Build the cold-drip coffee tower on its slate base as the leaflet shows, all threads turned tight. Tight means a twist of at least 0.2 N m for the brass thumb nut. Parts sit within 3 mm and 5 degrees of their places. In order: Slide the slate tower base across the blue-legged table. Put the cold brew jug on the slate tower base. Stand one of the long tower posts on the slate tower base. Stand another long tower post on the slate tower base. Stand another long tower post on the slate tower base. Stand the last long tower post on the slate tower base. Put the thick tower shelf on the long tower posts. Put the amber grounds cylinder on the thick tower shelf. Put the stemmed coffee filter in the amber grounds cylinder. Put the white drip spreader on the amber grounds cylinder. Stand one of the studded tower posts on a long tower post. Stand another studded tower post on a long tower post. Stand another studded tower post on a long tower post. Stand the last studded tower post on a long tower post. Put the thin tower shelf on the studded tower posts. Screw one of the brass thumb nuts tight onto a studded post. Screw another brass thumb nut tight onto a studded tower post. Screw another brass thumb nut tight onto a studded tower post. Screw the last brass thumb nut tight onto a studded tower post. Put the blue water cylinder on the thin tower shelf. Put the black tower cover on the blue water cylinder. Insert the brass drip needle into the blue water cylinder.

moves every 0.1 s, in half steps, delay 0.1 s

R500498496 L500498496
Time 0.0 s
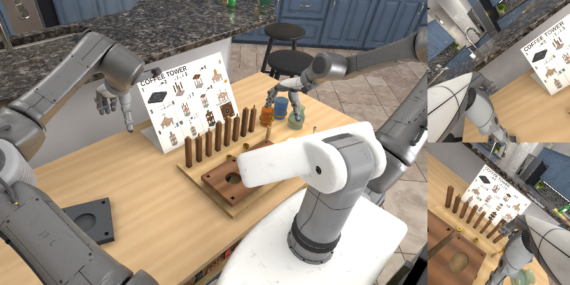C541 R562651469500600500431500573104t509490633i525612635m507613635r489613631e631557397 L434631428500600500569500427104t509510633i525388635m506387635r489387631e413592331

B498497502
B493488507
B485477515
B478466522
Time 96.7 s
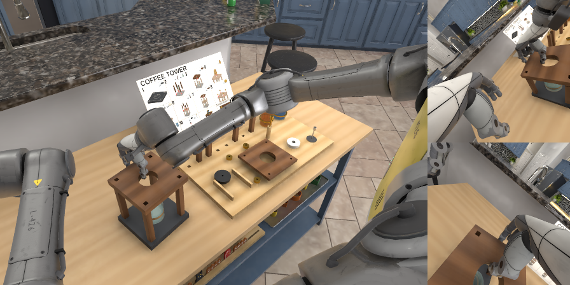C541 R444662405501600499424501565030t513517634i517579635m507549568r489547560e545607428 L412644361500600500528500404060t512487634i526411635m507411635r489456571e462596261

R502508502t505533492
R502508502t505533492
R504506500t505533492
R504506500t505533492
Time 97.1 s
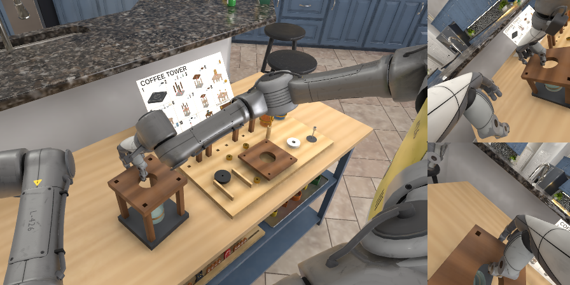C541 R444665405501600498425502566030t513517634i517579635m507549568r489547560e545608427 L412644361500600500528500404060t512487634i526411635m507411635r489456571e462596261

R504508500t505533492
R504506500t505533492
R504502500t505533492
Rt505533492
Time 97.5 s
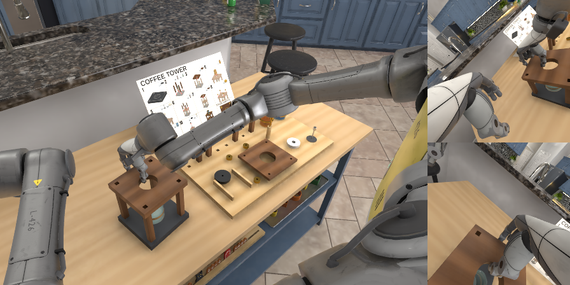C541 R444666405501600498425502566030t513517634i517579635m507549568r489547560e545608427 L412643361500600500528500404060t512487634i526411635m507411635r489456571e462596261

Rt505533492
Rt505533492
R504502500500500500500t503522496i502480495
R504498500t500505499i500495499
R504494500t500499500i500501500
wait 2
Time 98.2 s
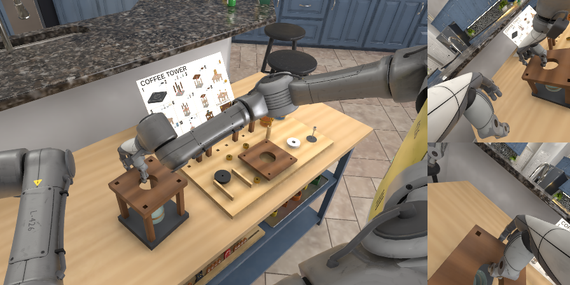C541 R444666405501600498425502566034t513515634i517581635m507549568r489547560e545608427 L412644361500600500528500404060t512487634i526411635m507411635r489456571e462596261

Rt500499500i500501500
R504488502t499497500i500503500
R504468502t499495500i500508500m500499505r500498504
R506446504i500509500m500499506r500497507e494474514
R514428510t500498500i500506500m500500506r500497507e499466526
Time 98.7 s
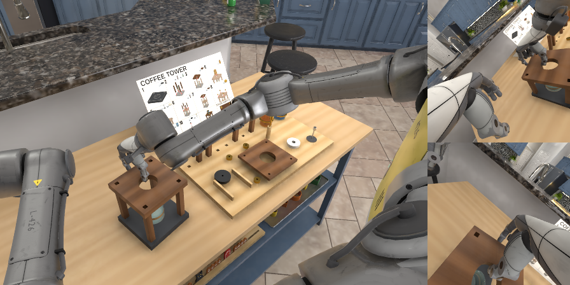C541 R444661405501600498425502566040t512511634i517587635m507548571r489545563e545606429 L412644361500600500528500404060t512487634i526411635m507411635r489456571e462596261

R525426521i500502500m500500506r500499506e509468536
R545440541500504500500t500498500i500503500m500500506r500500504e526478549
R560462558500508500500m500499505e542492555
R574486570500510498500e556502560
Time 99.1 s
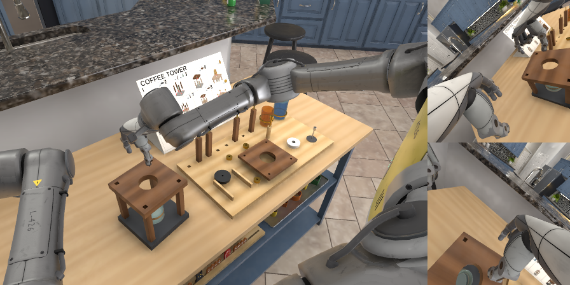C541 R452648413500600498427501568045t512509634i516593635m507547579r489544570e551601439 L412643361500600500528500404060t512487634i526411635m507411635r489456571e462596261

R580502577500510498500r500500501e566510560
R582510579500508498500e572510558
R581512581500508498500e576508554
R581510581500510498500e578506551
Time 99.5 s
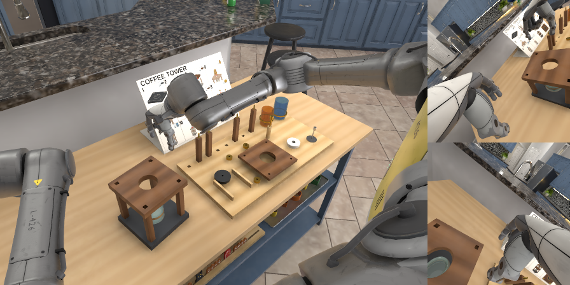C541 R466648427500600499430501572045t512508634i516593635m507547580r489544571e567603452 L412643362500600500528500404060t512487634i526411635m507411635r489456571e462596261

R581510581500510498500e579502547
R582510579500508500500e581500543
R580510579500508500500e581496539
R580510579500510498500e581494535
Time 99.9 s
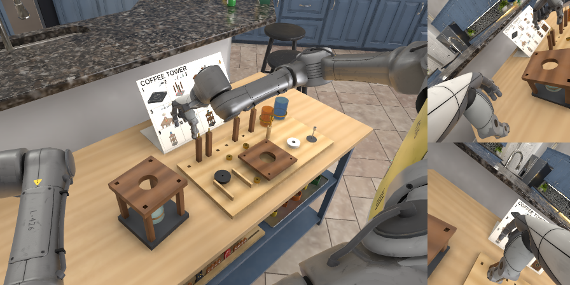C541 R483651444500600499435501576045t512508634i516593635m507547580r489544571e585603462 L412643361500600500528500404060t512487634i526411635m507411635r489456571e462596261

R580510577500510498500e581490531
R582510577500508500500e583488527
R580508577500508500500e581484525
R580510579500510500500e577482520
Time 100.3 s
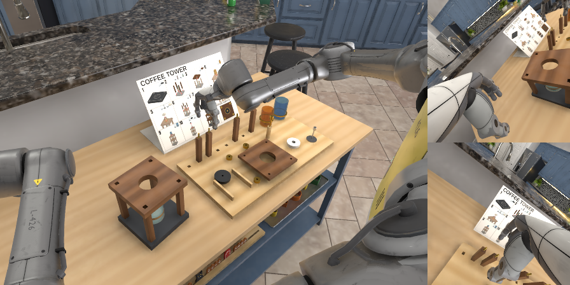C541 R500653461500600499440501580045t512508634i516593635m507547580r489544571e604601468 L412643362500600500528500404060t512487634i526411635m507411635r489456571e463596261

R580510579500510498500
R580508577500508500500
R580508577502508500500
R580508577502510500500e568472506
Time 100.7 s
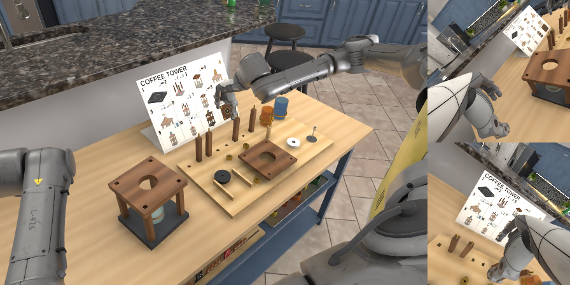C541 R518656479500600499446501584045t512508634i516593635m507547580r489544571e621596471 L412643362500600500528500404060t512487634i526411635m507411635r489456571e462597261

R580510577500510500500e564470504
R578508577500508500500e562470502
R578508577502508500500e556472500
R580508577502510500500e552470498
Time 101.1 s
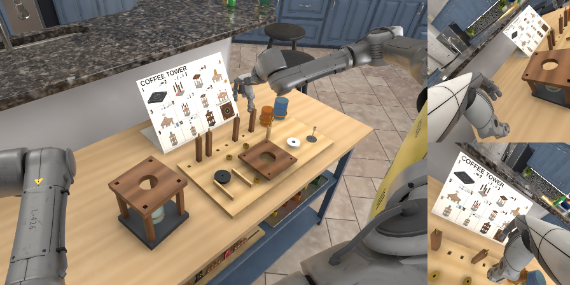C541 R532658494500600499451501587045t512508634i517593635m507547580r489544571e635589471 L412644362500600500528500404060t512487634i526411635m507411635r489456571e462597261

R580510575500510500500
R580510577500510500500
R576514574502508500500
R572530568502508500500
